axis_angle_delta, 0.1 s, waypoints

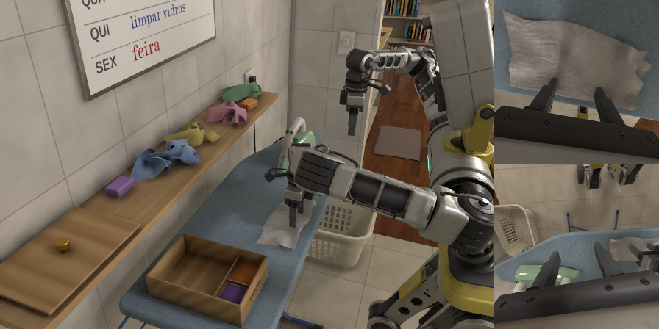R 321 -261 1112, 0 1 -100, -11 99 0, 58. L 431 -20 913, 0 1 -100, -6 -100 -1, 62. Base. Camera 236 941 1653, 30 -81 -50, -94 -33 -2

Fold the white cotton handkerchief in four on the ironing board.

right position: 0.0 0.0 -0.1
left position: -0.1 0.0 -0.8; rotation: -0.62 0.75 0.22 0.5
